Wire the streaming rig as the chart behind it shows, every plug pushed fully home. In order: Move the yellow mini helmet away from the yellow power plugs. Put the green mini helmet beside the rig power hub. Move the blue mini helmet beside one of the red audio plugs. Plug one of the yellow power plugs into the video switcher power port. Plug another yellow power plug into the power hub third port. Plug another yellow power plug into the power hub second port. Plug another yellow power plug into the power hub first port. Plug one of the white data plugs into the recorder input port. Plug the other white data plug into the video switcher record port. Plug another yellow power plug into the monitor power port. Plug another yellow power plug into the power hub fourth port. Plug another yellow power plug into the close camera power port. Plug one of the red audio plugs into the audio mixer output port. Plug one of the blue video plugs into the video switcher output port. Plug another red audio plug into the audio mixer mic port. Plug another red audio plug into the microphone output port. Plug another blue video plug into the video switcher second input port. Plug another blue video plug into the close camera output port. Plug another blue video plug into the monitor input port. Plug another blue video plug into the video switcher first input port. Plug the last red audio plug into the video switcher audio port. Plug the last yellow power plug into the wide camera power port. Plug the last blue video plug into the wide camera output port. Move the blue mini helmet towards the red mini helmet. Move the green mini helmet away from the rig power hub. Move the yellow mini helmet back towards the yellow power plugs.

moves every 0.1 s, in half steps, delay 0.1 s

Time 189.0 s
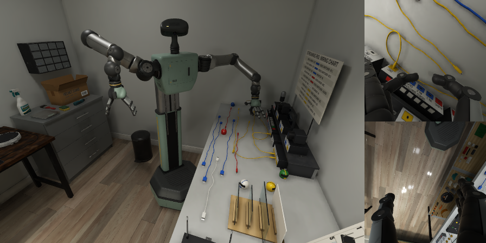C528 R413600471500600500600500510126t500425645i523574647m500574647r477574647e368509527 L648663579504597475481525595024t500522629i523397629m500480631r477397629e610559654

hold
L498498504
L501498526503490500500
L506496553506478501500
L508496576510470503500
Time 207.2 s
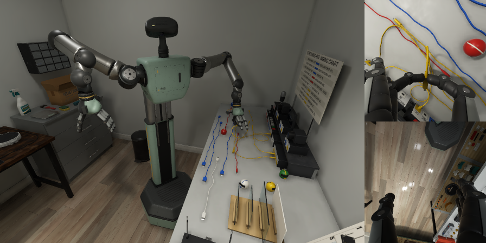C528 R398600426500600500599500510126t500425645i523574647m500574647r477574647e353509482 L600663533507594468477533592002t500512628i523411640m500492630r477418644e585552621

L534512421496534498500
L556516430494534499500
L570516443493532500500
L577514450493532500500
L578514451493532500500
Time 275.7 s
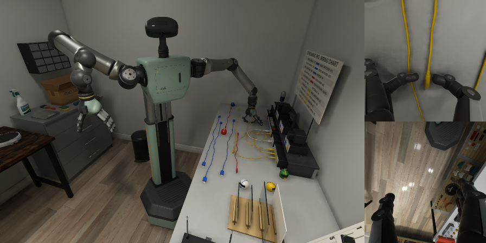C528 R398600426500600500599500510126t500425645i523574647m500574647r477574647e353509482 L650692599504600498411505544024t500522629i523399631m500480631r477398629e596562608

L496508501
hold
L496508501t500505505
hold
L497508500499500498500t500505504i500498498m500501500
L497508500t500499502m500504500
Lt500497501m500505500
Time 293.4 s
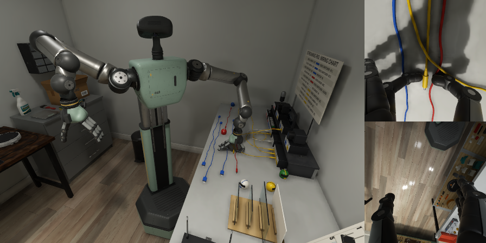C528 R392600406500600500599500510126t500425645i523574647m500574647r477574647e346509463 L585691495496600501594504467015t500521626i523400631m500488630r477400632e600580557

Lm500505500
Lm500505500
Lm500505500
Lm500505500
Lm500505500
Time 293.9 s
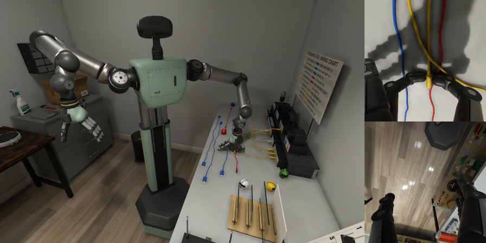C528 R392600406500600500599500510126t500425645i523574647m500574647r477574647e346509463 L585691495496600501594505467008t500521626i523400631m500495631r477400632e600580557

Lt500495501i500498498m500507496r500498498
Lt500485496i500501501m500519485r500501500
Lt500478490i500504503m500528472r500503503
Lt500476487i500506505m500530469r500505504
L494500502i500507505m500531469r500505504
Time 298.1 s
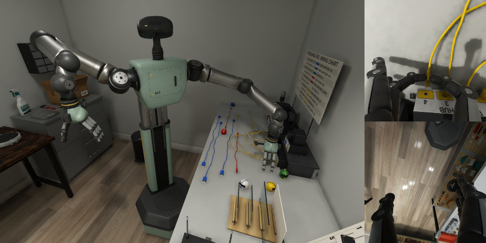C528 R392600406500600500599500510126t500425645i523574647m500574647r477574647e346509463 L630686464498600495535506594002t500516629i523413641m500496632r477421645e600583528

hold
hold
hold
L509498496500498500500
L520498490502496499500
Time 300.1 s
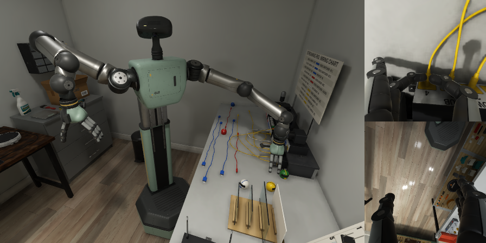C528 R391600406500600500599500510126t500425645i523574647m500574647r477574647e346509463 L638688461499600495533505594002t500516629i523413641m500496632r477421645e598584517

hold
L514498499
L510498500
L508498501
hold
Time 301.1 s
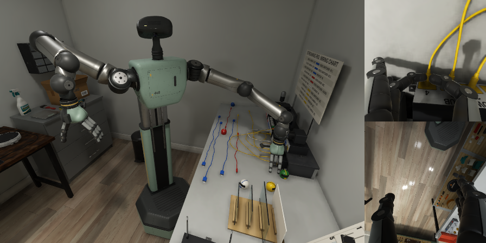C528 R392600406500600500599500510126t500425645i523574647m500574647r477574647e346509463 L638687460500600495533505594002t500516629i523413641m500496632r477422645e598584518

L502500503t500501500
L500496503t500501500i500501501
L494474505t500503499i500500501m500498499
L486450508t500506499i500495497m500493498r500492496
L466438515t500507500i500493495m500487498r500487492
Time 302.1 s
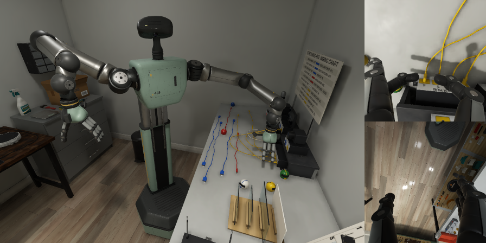C528 R392600406500600500599500510126t500425645i523574647m500574647r477574647e346509463 L624668467501600494530505595028t500526629i523407637m500480631r477404635e603576539

L478432558500480503500t500497500r500493494e502444565
L488450573500478503500t500497500i500493494r500496496e495464572
L497468574498478501500r500498498e491478570
L501482563498482501500i500496496
L501492536500490503500
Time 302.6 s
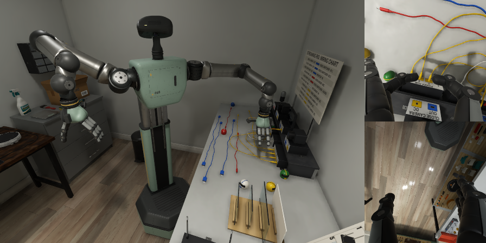C528 R392600406500600500599500510126t500425645i523574647m500574647r477574647e346509463 L618652483501600493512506599025t500522629i523399630m500480631r477398630e603564558

hold
hold
L497500500
hold
B494507500
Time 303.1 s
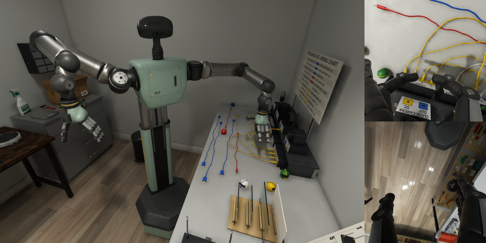C528 R392600406500600500599500510126t500425645i523574647m500574647r477574647e346509463 L618651487500600493508507599024t500522629i523397629m500480631r477398629e602563562

B484518500
L501498509 B474530499
B468537499
B466538500
B471534500
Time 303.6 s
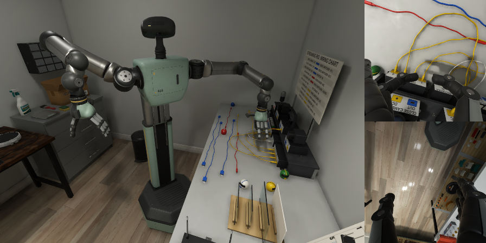C528 R396600421500600500600500510126t500425645i523574647m500574647r477574647e351509479 L623651501501600494508506599024t500522629i523397629m500480631r477398629e606563577

B479525500
L497498485502500499500 B489512500
hold
L493496490
hold
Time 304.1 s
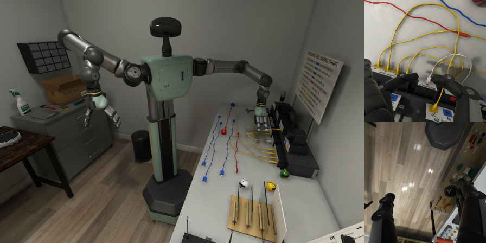C528 R401600436500600500599500510126t500425645i523574647m500574647r477574647e356509492 L628651516500600493508507599024t500522629i523397629m500480631r477398629e611563590

hold
hold
hold
hold
hold
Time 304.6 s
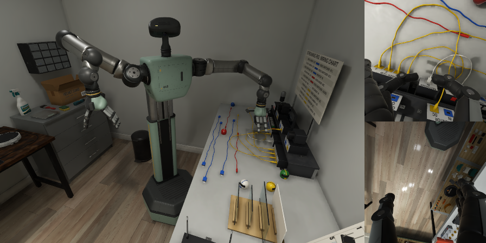C528 R401600435500600500599500510126t500425645i523574647m500574647r477574647e355509492 L628651516501600493508507599024t500522629i523397629m500480631r477398629e611563590

hold
L501498529497492500500
L503498562496482501500
L504498588493474500500
L507498599488472501500
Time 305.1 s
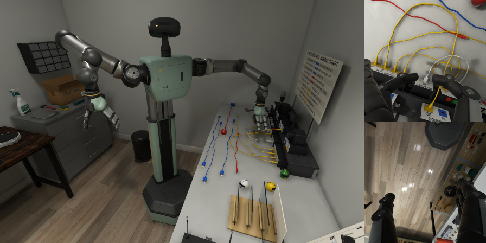C528 R401600434500600500599500510126t500425645i523574647m500574647r477574647e355509492 L628651521501600492501508600024t500522629i523397629m500480631r477398629e609562597

L508498603488470501500
L506498604488468501500
L505498603488468501500
L506498604493468500500e438478574
L507498606500468503500e444486563
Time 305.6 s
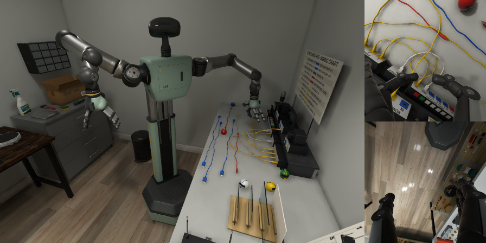C528 R401600435500600500600500510126t500425645i523574647m500574647r477574647e355509491 L631651549504598482473518594024t500522629i523397629m500480631r477398629e594554623

L505498607502468503500
L506498604508468504500
L505498603514466505500
L505496603514468502500
L506496601511468502500
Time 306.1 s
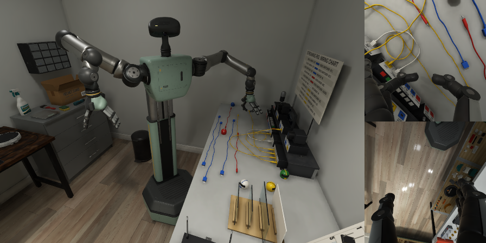C528 R401600435500600500600500510126t500425645i523574647m500574647r477574647e355509491 L633651578505599488444513582024t500522629i523397629m500480631r477398629e582550635

L506498604507468503500e466494525
L506498604504468502500
L506498604503468500500
L506498604501468502500
L508498603501466502500
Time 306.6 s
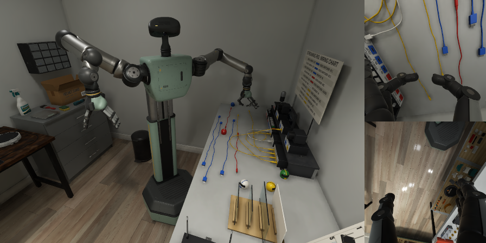C528 R401600435500600500600500510126t500425645i523574647m500574647r477574647e355509491 L636651606505600496422507562024t500522629i523397629m500480631r477398629e572547641

L508500600501468502500
L508506600500468500500e489510508
L507516599500470500500
L505530583502480499500
L504538564502490499500
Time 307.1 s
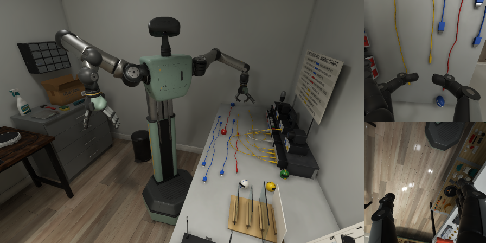C528 R401600435500600500600500510126t500425645i523574647m500574647r477574647e355509491 L638653635505600497406505535024t500522629i523397629m500480631r477398629e568548644

L502538540
L500534524
L498520511
L500504503
hold
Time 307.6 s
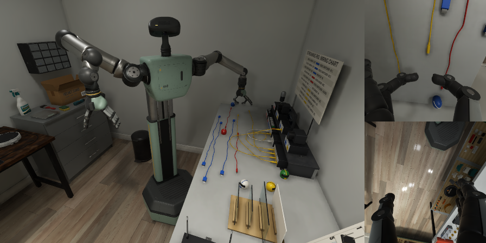C528 R401600435500600500600500510126t500425645i523574647m500574647r477574647e355509491 L639663646505600498405505531024t500522629i523397629m500480631r477398629e571552643

hold
L499480496
L504460492
L512456479500506500500
L521458468500516500500
L524460468500524500500
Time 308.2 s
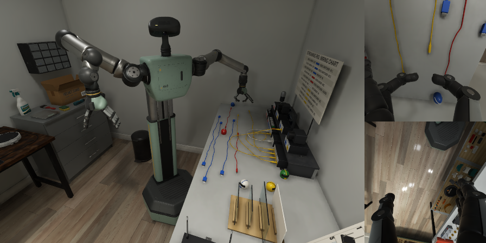C528 R401600435500600500600500510126t500425645i523574647m500574647r477574647e355509491 L641656644505600498406506532024t500522629i523397629m500480631r477398629e570549643

L520462476500524500500
L512476489500514500500
L502490499500506500500
L498498501
hold
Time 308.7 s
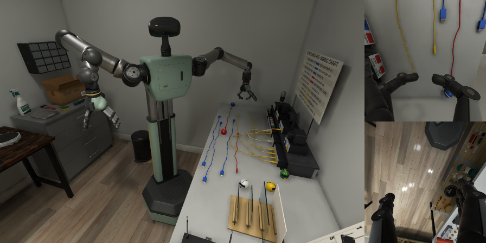C528 R401600435500600500600500510126t500425645i523574647m500574647r477574647e355509491 L645649639505600498412505547024t500522629i523397629m500480631r477398629e573545641

B499501500
B494507500
B484518500
B474529500
B468536500
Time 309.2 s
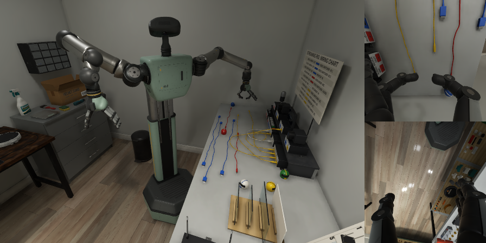C528 R402601437500600501600500510126t500425645i523574647m500574647r477574647e357509495 L646648641505600498412505547024t500522629i523397629m500480631r477398629e575545645

B466539500
B470535500
B477527500
L495492486 B488514500
hold
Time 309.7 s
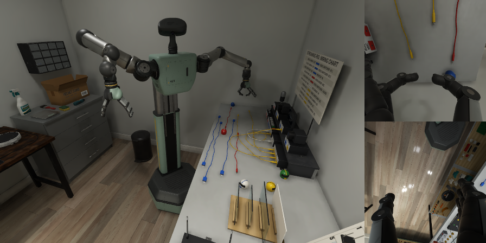C528 R411599465500600499599500510126t500425645i523574647m500574647r477574647e365509519 L655650669505600497412506547024t500522629i523397629m500480631r477398629e582545669

hold
hold
hold
hold
hold
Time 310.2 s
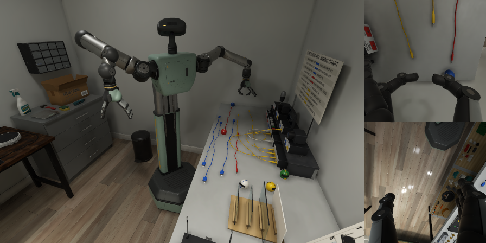C528 R410600463500600500600500510126t500425645i523574647m500574647r477574647e365509520 L654648667505600498412506547024t500522629i523397629m500480631r477398629e583545670

hold
hold
hold
L515484487499514498500
L537472476498530497500
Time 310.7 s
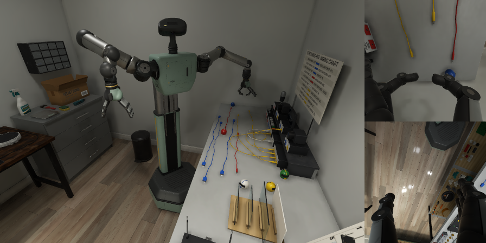C528 R411600464500600500600500510126t500425645i523574647m500574647r477574647e365509520 L654649668505600498412506547024t500522629i523397629m500480631r477398629e583545670

L545462460499540498500
L544456448500542500500
L546462445501532502500
L544476451504520502500
L529506469
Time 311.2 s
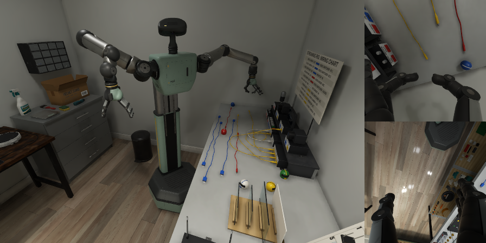C528 R411600464500600500600500510126t500425645i523574647m500574647r477574647e365509520 L666640657504600495432507573024t500522629i523397629m500480631r477398629e592541662

L513526491
L504522502500500500500
hold
hold
hold
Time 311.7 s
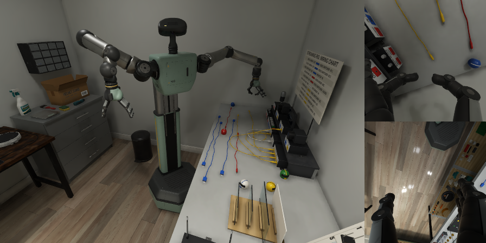C528 R411600464500600500600500510126t500425645i523574647m500574647r477574647e365509520 L670643653503600496435505576024t500522629i523397629m500480631r477398629e598544658

hold
hold
L472506488495500494500
L449514477491498487500
L459508485491498491500
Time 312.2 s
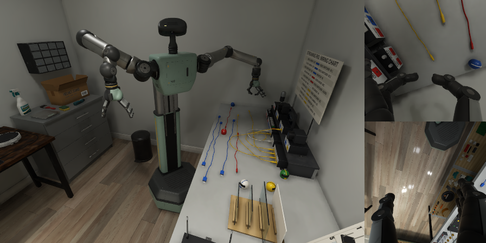C528 R411600464500600500600500510126t500425645i523574647m500574647r477574647e365509520 L668644651505600495435507575024t500521629i523397629m500480631r477398629e595543660

hold
L496498498
L500500497
hold
B506494500
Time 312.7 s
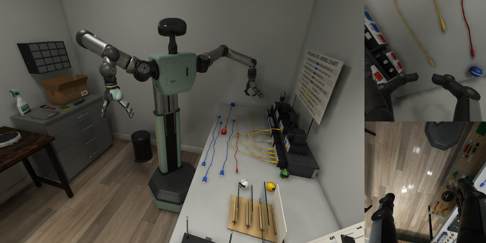C528 R411600464500600500600500510126t500425645i523574647m500574647r477574647e365509520 L663645649509599491434512574024t500522629i523397629m500480631r477398629e588542665

B515483500
B525472500
B532465499
B537460499
L499498496502500499500 B537460500
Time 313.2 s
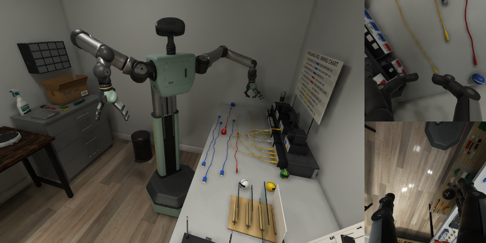C528 R406600451500600500600500510126t500425645i523574647m500574647r477574647e361509506 L659645636509599491435513575024t500522629i523397629m500480631r477398629e584542651

B533464500
B526472500
B516482500
hold
hold
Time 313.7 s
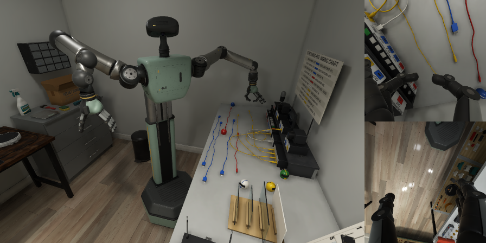C528 R399601426500600501600500510126t500425645i523574647m500574647r477574647e354509484 L652644611509599492435512575024t500522629i523397629m500480631r477398629e577542629

hold
hold
L500496493
hold
hold
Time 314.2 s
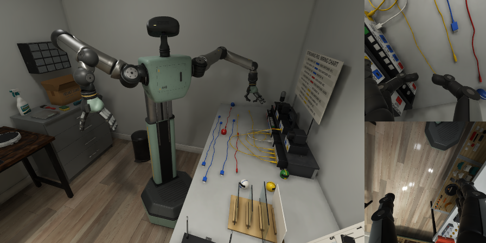C528 R400600428500600500600500510126t500425645i523574647m500574647r477574647e354509484 L653645613509599491435513575024t500522629i523397629m500480631r477398629e577542629

hold
hold
hold
L484518504502492503500
L468538511505482506500
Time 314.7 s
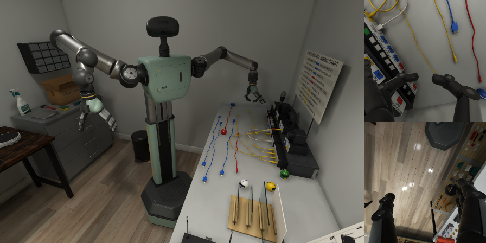C528 R399600428500600500600500510126t500425645i523574647m500574647r477574647e354509484 L653645613509599491435512575024t500522629i523397629m500480631r477398629e577542629

L463552527505474506500
L464560546505470506500
L468564558502466503500
L470568564501464502500
L471568565500464500500
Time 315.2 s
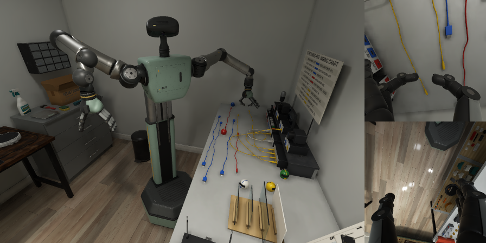C528 R399600428500600500600500510126t500425645i523574647m500574647r477574647e354509484 L644660622505600497418506557024t500521629i523397629m500480631r477398629e577547630

L474566560500466500500
L476564549500476500500
L477560534502486499500
L483552517502494499500
L490542503
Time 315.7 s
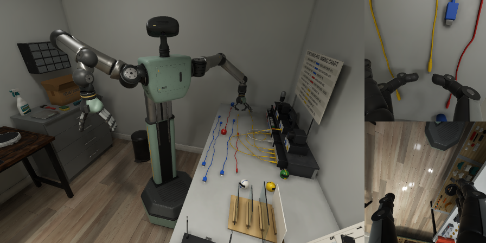C528 R399600428500600500600500510126t500425645i523574647m500574647r477574647e354509484 L638678636505600498406505533024t500521629i523397629m500480631r477398629e577556631

L495522496
hold
hold
hold
L497518500
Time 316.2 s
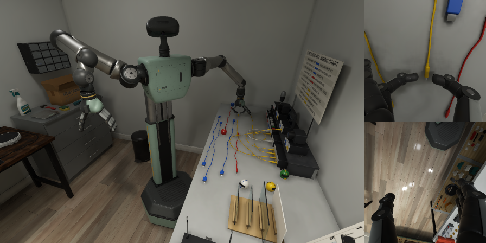C528 R399600428500600500600500510126t500425645i523574647m500574647r477574647e354509484 L637684637505600498406505533024t500522629i523397629m500480631r477398629e578559630

L496540498500502500500
L498542497
L499530498
L497516500
Lt500501502
